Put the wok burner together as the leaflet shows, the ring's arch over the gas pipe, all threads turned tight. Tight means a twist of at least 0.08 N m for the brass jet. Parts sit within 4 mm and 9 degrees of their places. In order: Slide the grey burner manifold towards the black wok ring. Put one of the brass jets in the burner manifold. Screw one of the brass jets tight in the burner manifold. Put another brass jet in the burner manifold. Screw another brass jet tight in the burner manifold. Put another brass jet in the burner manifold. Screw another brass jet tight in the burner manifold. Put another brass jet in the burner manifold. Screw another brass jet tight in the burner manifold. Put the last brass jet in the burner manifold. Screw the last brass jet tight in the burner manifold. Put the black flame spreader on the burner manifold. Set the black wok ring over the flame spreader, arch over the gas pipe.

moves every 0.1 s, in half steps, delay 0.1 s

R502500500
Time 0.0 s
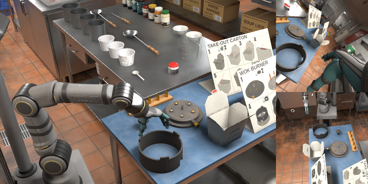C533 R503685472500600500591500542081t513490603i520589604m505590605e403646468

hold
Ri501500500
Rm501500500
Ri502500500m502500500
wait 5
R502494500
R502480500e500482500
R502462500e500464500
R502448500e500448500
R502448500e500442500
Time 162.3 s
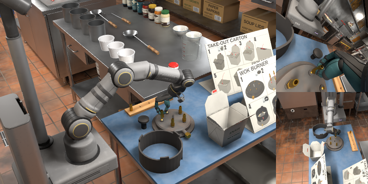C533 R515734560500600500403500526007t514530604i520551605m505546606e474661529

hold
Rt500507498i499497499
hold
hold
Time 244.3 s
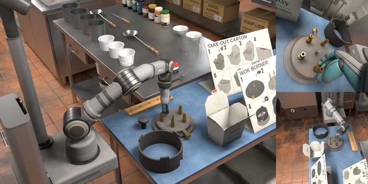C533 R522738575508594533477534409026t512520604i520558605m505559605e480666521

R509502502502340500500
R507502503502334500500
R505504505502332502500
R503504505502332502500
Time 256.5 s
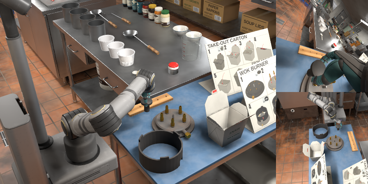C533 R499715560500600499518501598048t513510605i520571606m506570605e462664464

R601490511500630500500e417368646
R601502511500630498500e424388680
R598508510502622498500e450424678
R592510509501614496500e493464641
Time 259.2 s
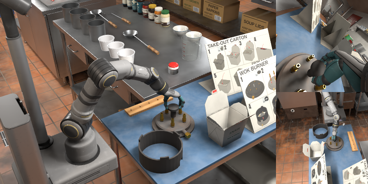C533 R528729563500600500600500508048t512510605i520571606m506570605e460645503

R502520498
R500514498
hold
hold
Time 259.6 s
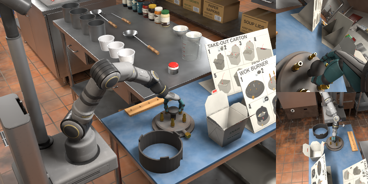C533 R528733563500600500600500509048t513510605i520571606m505570605e462646504

R500500500
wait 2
R500502500500498502500t500507500i500497500m500497500
R500502500500496502500t501500500i501500500m500499500
R502502500500498500500t500499500i500501500m500501500
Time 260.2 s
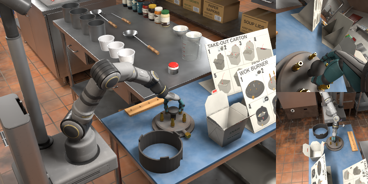C533 R528733563500600500600500509049t513510605i520571606m505571605e462646504

R500500500500500500500t500498500i500502500m500502500
R500488500500502500500t500498500i500502500m500502500
R500472498t500497500i500503500m500503500
R499438486500494500500t500493500i500506500m500506500
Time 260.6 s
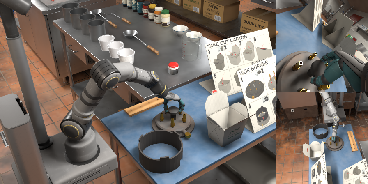C533 R528733563500600500600500509053t513507605i520573606m505573606e462646503

R495414468500482502500t499502500i500498500m500497500e432466478
R490418441498466502500t499509500i500490500m500490500e408460472
R485442417499450504500m500488500e405464465
R482470395499438504500t500510500i500489500m500488500e424480438
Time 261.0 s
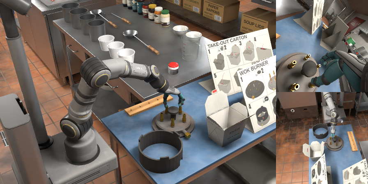C533 R528723559499600500599501516053t513507605i520573606m505572606e454642500

R479492374499424504500t500504500i500495500m500494500e457514374
R477502354498412502500t500503500i500494500m500495500e484560307
R472508340498404502500t500504500
R471508334500400502500t500504499i499496499m500497499
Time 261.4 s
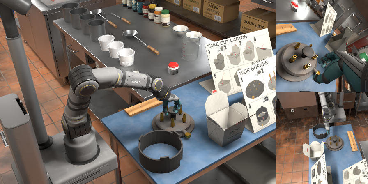C533 R524720542496600498587504549034t513516605i520563606m505561606e446641486

R469512333498398502500t500502500i500499500m500500499
R469516333497396503500t500501500
R467520333497396503500m500501500
R468522337495398503500
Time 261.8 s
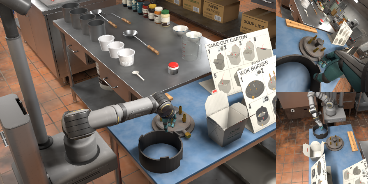C533 R519722514498600495544506589029t513519605i520560606m505560605e444663455

R470522351497408503500e501568465
R475520374497422503500e505538483
R481514408497442503500
R487510439497462503500
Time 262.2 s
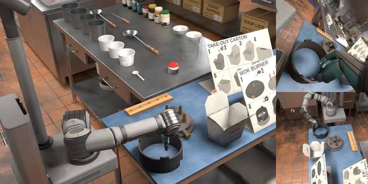C533 R515724492501600493499507600029t513519605i520560606m505560605e443676447

R493506467497478503500
hold
hold
hold
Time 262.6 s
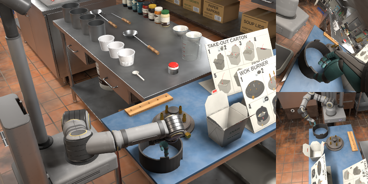C533 R513725486501600492486508599029t513519605i520560606m505560605e444677446

hold
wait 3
R500514502e497494503
R500530502500502498500e495488505
R500556500e496496501
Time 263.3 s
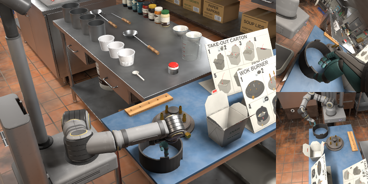C533 R513726486501600491486509599029t513519605i520560606m505560605e444677446

R500574500
R500580500
R500576502t500504500i500496500m500498501e505516495
R500558502t500506500i500494500m500496501e506508499
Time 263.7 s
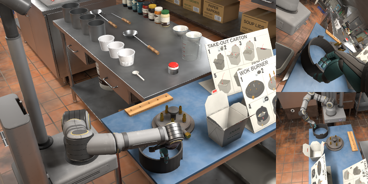C533 R513735485501600491487509599029t513519605i520560606m505560605e444678446

R500540502t500506500i500494500m500495500e504504499
Rt500506500i499493500m500494500
Rt500505500i499493500m500494500
Rt500505500i500493500m500495500
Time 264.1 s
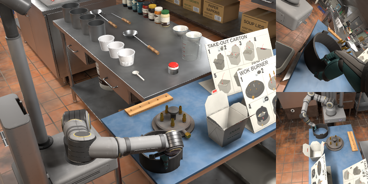C533 R513743486501600491487509599019t513524605i520554606m505556606e445679446

Rt500506500i500493500m500494500
Rt500506499i500498499m500494499
Rt500506500m500494500
Rt500506500m500499500
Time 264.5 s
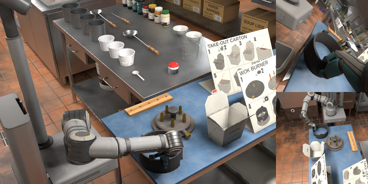C533 R513743486502600491487509599007t513530605i521549607m505550606e445679446

Rt500506498i499493498m500496498
Rt502518492i497486496m499490494
Rt504528483i496481492m499484490
Rt504530482i496480491m499483490
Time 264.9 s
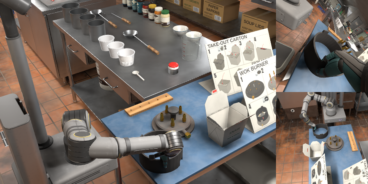C533 R513743486502600491487509599002t513534605i520548606m505548606e445679446

Ri496480491
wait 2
R502496500i496481491
R502490500496500501500
R502480502494500499500
R500468502489500498500
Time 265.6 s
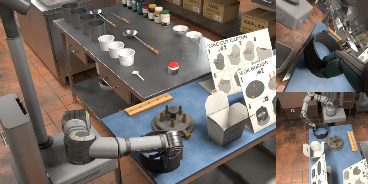C533 R513743486501600491487509599000t513534604i521547606m505547605e445679446

R500446508485500497500
R497428515479500496500
R497408525475500497500
R495400536472500496500
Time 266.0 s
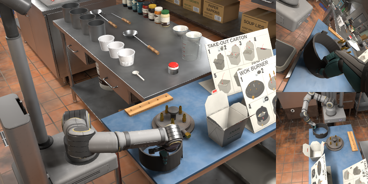C533 R513738486502599485487516598000t513534604i521546606m505547605e444674448

R495402546471500496500
R493408555469500496500
R492414561469500496500
R491418565471500496500
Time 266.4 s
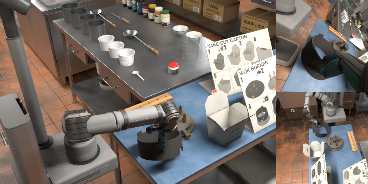C533 R513724492504595470488531594000t513535604i521547606m505548606e444663454

R491418565473500498500
R493418563477500497500
R493420555483500497500
R492420547489500498500
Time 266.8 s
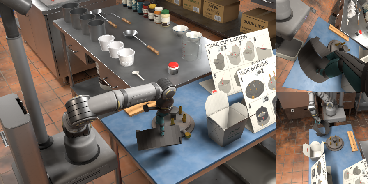C533 R512712500506589454489547588000t512533604i521546606m505547606e445654464

R493434534494500501500
R497450523t508530483m499482489
R499468515
hold
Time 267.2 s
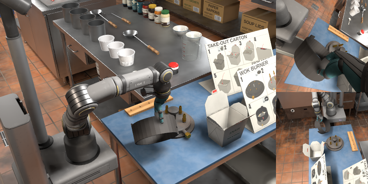C533 R511703506508585447490553584000t510534603i521545605m505548606e445649470

hold
hold
Rt506531483m499484490
hold
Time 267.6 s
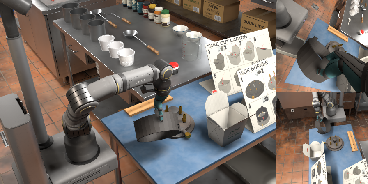C533 R511701507507584447490554584000t511533604i521546605m505547606e446649471

hold
hold
hold
hold
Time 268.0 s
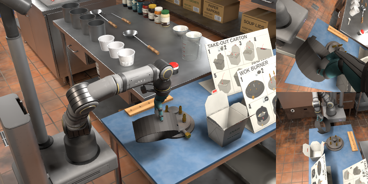C533 R511701507507584447490554584000t510534604i521545605m506547606e446649471

R498482502
R497472503
R497456505
R497440505e502504500
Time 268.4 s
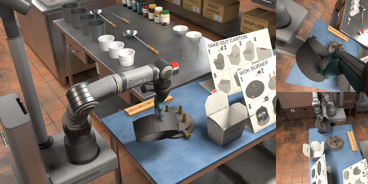C533 R511701507507584447490554584000t510534604i521545605m506547606e446649471

R495420507e503500505
R492404512504504501500
R487388523505508503500
R479380537505514503500
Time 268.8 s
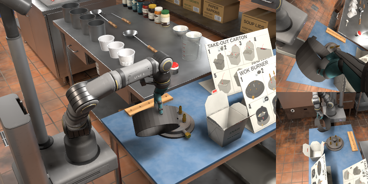C533 R511692507507584447490554584000t510534604i521545605m506547606e445648472

R472390561507524503500
R470410582507534503500
R476438601507544503500
R491462610507550503500
